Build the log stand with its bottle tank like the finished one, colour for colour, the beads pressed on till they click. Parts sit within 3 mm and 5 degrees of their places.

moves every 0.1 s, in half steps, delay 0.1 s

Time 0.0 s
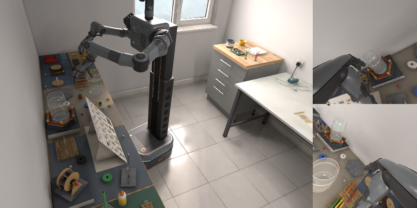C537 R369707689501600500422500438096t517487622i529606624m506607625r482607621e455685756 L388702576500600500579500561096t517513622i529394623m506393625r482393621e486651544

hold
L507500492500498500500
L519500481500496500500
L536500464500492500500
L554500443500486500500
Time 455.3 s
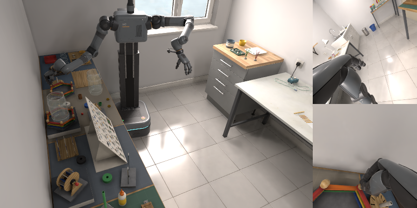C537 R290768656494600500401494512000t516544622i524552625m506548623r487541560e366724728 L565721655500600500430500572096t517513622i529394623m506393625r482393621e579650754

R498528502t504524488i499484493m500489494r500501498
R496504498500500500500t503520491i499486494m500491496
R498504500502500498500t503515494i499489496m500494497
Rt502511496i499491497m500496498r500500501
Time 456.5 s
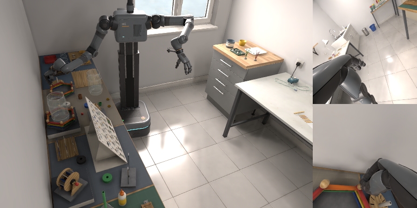C537 R290766656495600501401495512000t517544622i524552625m506548623r487541560e366723729 L564718654500600500430500572096t517513622i529394623m506393625r482393621e579649754

R500452502t503520490i499486494e500460500 L500454502e500458502
R500448500t503520491i499487494e500458500 L502448500e500454502
R500454500t504522489i499485493m500491494e498458500 L500454500e500456500
R500458500t504523488r500501499e500458500 L500460500e500460500
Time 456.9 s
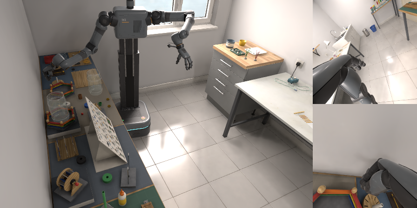C537 R289756656495600500401495512000t517545622i524552625m506548623r487541559e366715729 L564708654500600500430500572096t517513622i529394623m506393625r482393621e579640754

R500460500t504524488i499484493m500490494e500458500 L500462500e500460500
R500460500e500458500 L500460500e500458500
R500460500t503519490i499487494m500493496r500501498e500458500 L500460500e500458500
R500458500t501511494i499491496m500497498e500458500 L500458500e500458500
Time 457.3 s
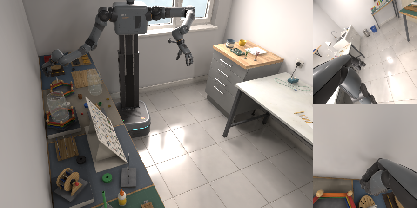C537 R289747656495600500401495512000t517545622i524552625m506547623r487542558e366705729 L564699654500600500430500572096t517513622i529394623m506393625r482393621e579631754

R500458500t500503497i500496498m500501500r500501498e500458500 L500458500e500458500
R500458500t499497500i500499500m500503502r500501498e500458500 L500458500e500458500
R500458500t500498500r500499500e500458500 L500458500e500458500
R500460500i500499500r500498503e500458500 L500460500e500460500
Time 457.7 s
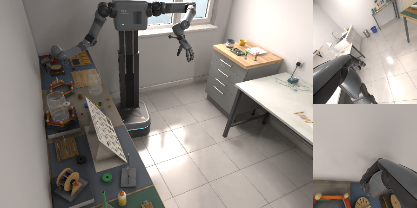C537 R290738656495600500401495512000t516542622i524553625m506549624r486544556e366696729 L564690654500600500430500572096t517513622i529394623m506393625r482393621e579622754

R500464500r500498504e500460500 L500466502e500462500
R500474500r500499503e502462500 L500474502e500466498
R500488500r500500502e502478500 L500486500e500480498
hold
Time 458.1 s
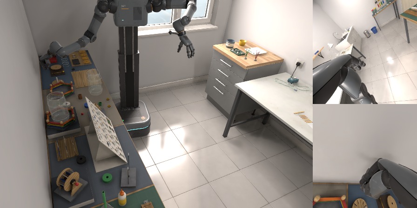C537 R289731656495600500401495512000t516541622i524552625m506551625r487541560e366687729 L564683655500600500430500572096t517513622i529394623m506393625r482393621e579614754

Rt500501500r500500501
R500498500i500499500
hold
Rt500502500m500499500
R510498501500496500500t500494502i501506502m500507502r500500501
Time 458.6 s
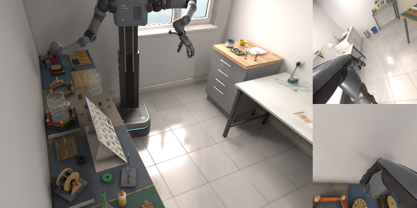C537 R290731656495600501401495512000t516541622i524553625m506551625r487541561e366687729 L564683654500600500430500572096t517513622i529394623m506393625r482393621e579613754

R526496500500492500500t500471504i503529503m500531505r500499503
R552492501500486500500t500454501i504543500m500549501r500499505
R576488499502478498500t501455497i504542496m500545497r500499505
R592486500502472498500i503527494m500527495
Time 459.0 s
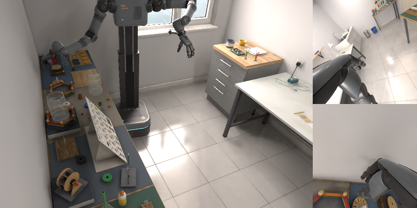C537 R295730656495600500400495506048t516515626i526579629m506580629r487540564e369688732 L564683654500600500430500572096t517513622i529394623m506393625r482393621e579613754

R598486500500470498500i501513497
R600488500500468498500e530506554
R598488500502470498500e515498553
R596490500502470498500e497490552
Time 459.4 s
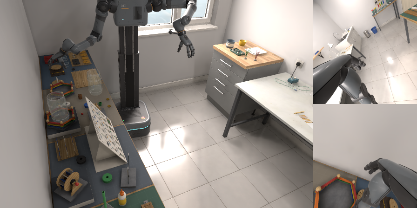C537 R317727656496600499401496484096t517487622i529607623m506607625r487540567e376691743 L565683654500600500430500572096t517513622i529394623m506393625r482393621e579613754

R598492498502468496500e499490548
R598494498502468496500e501492542
R600496498500470498500e490488539
R600500500500470498500e488486533
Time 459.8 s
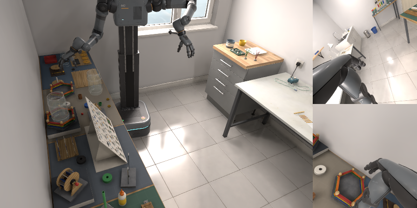C537 R338725656497600500408497461096t517487622i529607623m506607625r487540567e377689754 L564683654500600500430500572096t517513622i529394623m506393625r482393621e579613754

R600502500502470498500e498490526 L500500500
R600504500502468498500e505494520
R600506498502468496500e507496516
R598508498502470496500e507498512
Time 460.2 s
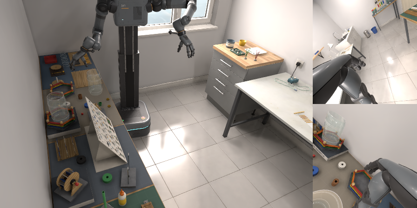C537 R360725656498600500419498441096t517487622i529607623m506607625r487540567e376687760 L564683654500600500430500572096t517513622i529394623m506393625r482393621e579613754

R592508498500472498500e504498506
R576508499500476498500
R550506501502484498500
R526502500500492498500
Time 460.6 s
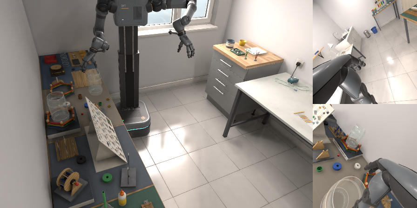C537 R380727656499600500433499426096t517487622i529607623m506607625r487540567e377686762 L564683654500600500430500572096t517513622i529394623m506393625r482393621e579613754

hold
hold
hold
hold
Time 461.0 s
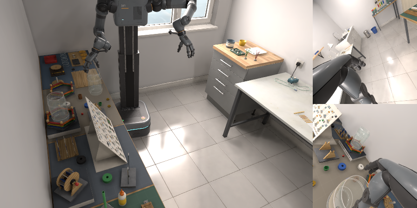C537 R383727656500600500435500424096t517487622i529607623m506607625r487540567e378686762 L564683654500600500430500572096t517513622i529394623m506393625r482393621e579613754

hold
Rt500496499i501505498m500503499r500500502
Rt500488494i502514492m500510494r500505520
Rt500481488i502518488m500518488r498534544
Rt500482487i502516488m500518487r494571540
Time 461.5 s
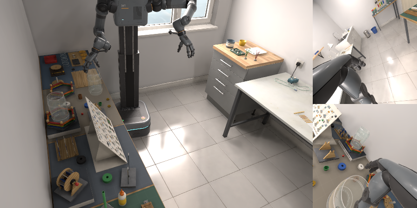C537 R383727656500600500435500424096t517478618i530616619m506614621r487542581e378686762 L564683654500600500430500572096t517513622i529394623m506393625r482393621e579613754

Rt500488490i501511490r493583513
Rm500507494
hold
Rr499507495
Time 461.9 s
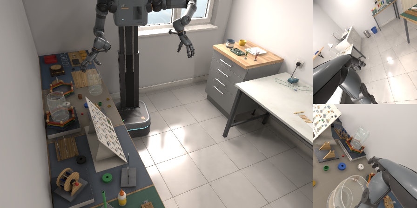C537 R383727656500600500435500424096t517463606i532629607m506630609r480627607e378686762 L564683654500600500430500572096t517513622i529394623m506393625r482393621e579613754

R500504500t500504503i499496504m500495504r500496504
R500514504t500507508i499490509m500489509r501489509
R503522508502500500500t500512510i499487510m500488510r501488509
R503528508t500512507i498486510m500488509r501488509
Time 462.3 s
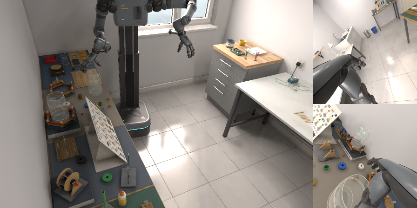C537 R383729656500600500435500424096t517470613i531623613m506623614r480622611e378686762 L564683654500600500430500572096t517513622i529394623m506393625r482393621e579613754

R502530506t500510504i499493504m500494503r500495503
R502530504t500506503i500496502m500497502r500495503
R500528502t500497499i500498500m500499500
R500526502t500493497i500498501m500497502
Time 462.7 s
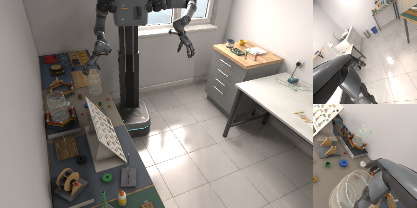C537 R384735657500600501435501424096t517481619i530613619m506615620r481613617e379686764 L564683654500600500430500572096t517513622i529394623m506393625r482393621e579613754

R500522500t500497498i500499501
R500512500t500502500
hold
Rt500503501
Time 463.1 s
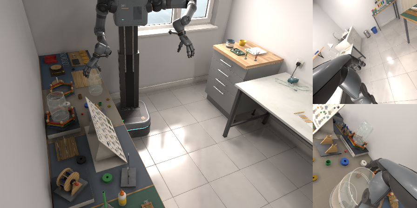C537 R384739657500600500435500424096t517479618i530612620m506612622r481612618e379686764 L564683654500600500430500572096t517513622i529394623m506393625r482393621e579613754

Rt500501500i500499500
Rr500497502
Rt500505503i500496503m500495503r500496503
Rt500504503i500497502r500495503
Rt500505503i499495503m500495502r501494501
Rt500506502i499495502m500494500r501494500
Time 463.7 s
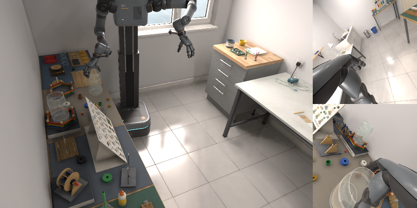C537 R384739657500600500435501424096t517483620i529608622m506608624r482607621e379686764 L564683654500600500430500572096t517513622i529394623m506393625r482393621e579613754

Rt500507502i500498501m500495500r500495500
Rt500501500i500501499m500495500r500495500
Rt500503501i500498501m500499501r500498500
Rt500507502i500494502
Ri500496501
Ri500497501m500498500
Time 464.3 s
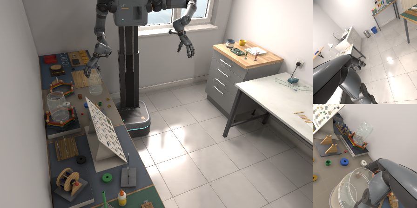C537 R384739657500600500435500424096t517485621i529606623m506604625r483600621e379686764 L564683654500600500430500572096t517513622i529394623m506393625r482393621e579613754

hold
hold
hold
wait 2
R500484500
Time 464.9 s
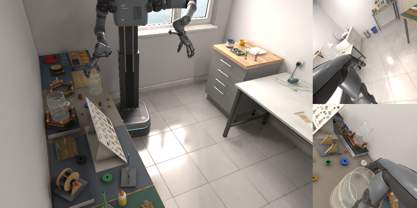C537 R384739657500600501435501424096t517488622i529606623m506604625r483600621e379686764 L564683654500600500430500572096t517513622i529394623m506393625r482393621e579613754

R500464500e492498499
R500436500e490498497
R496414498t499503501i500496501m500497500e492500495
R476410498e488498493
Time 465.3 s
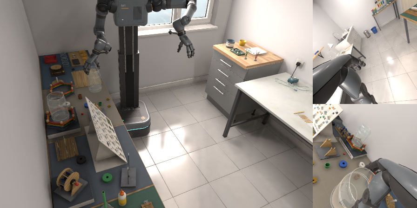C537 R384729657500600500435500424096t517488622i529606623m506604625r483600621e378686764 L564683654500600500430500572096t517513622i529394623m506393625r482393621e579613754

R450424497t500505502i500494502m500493500r500499500e479496491
R422454495t500511503i500493502m500492500r501494500e472492498
R401484492e468486502
R393498493e466484504
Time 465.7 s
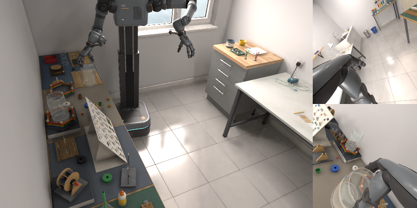C537 R371716656500600501436501424096t517487622i529603624m506602624r483596621e374685762 L565683654500600500430500572096t517513622i529394623m506393625r482393621e579613754

R393500493e466484502
R393498493e468484498
R395498493e468484496
R395498493e465484492
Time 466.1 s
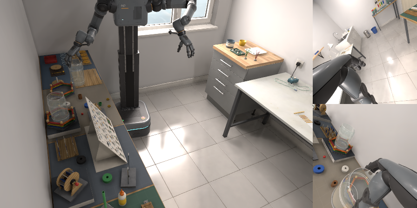C537 R348716655501600501436501423096t517489622i529602624m506602624r483594621e366681762 L564683654500600500430500572096t517513622i529394623m506393625r482393621e579613754

R395498493e465484490
R395498493e467484488
R399502494e469484486
R420514495498500500500e477488485
